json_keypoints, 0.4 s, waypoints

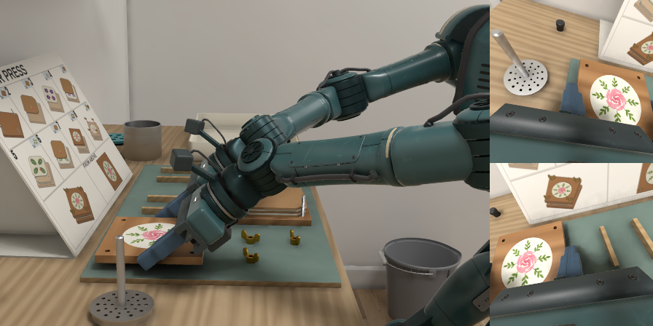R 656 104 32, 76 0 -65, -1 -100 0, 0. L 656 272 34, 76 1 -65, 1 -100 0, 0. Base. Camera 530 1041 392, 0 -96 -27, -100 0 2
{"right": {"points": [564.9, 104.1, 109.7, 656.1, 113.8, 31.8, 656.0, 93.8, 31.7]}, "left": {"points": [565.1, 270.8, 111.4, 656.5, 261.9, 33.5, 656.4, 281.9, 33.6]}, "base": [0.0, 0.0, 0.000]}

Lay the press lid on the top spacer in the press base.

{"right": {"points": [554.8, 95.5, 136.4, 646.0, 106.1, 58.6, 646.0, 86.1, 58.4]}, "left": {"points": [554.7, 257.9, 137.7, 646.1, 247.9, 59.9, 646.1, 268.1, 59.9]}, "base": [-0.1, 0.0, 0.000]}
